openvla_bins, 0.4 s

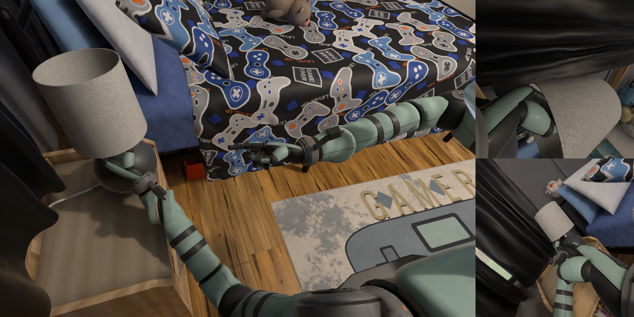R 38 29 530, -59 63 -50, -80 -43 42, 0, tips 22 70 73, 22 120 82, 5 34 54. L -270 -58 585, 3 -100 -9, 98 1 22, 7, tips 12 -30 104, 18 -50 105, 4 -49 105. Camera 651, 5 -61 -79

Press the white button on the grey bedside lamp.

128 128 128 128 128 128 0 128 128 128 128 128 128 128 128 128 131 141 131 107 135 119 26 128 128 128 128 128 128 128 128 128
